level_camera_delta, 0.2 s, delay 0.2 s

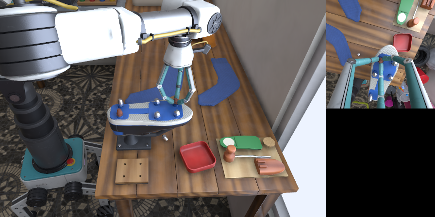R 47 537 595, 0 100 0, -22 0 -98, 12, tips 0 -12 198, 11 5 198, -10 7 198. Base. Camera 710, 1 70 72, 100 -1 0

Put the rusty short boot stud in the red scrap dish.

R499499500500384500488t500516494i479491492m520487491 B500500500
